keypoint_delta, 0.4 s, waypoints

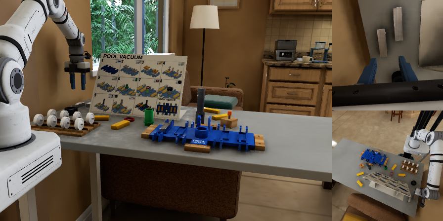R -418 246 1410, 0 100 0, 96 0 -27, 44. Base. Camera 1169, 1 24 97, 100 -2 0

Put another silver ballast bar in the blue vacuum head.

R491562518500500501500501501
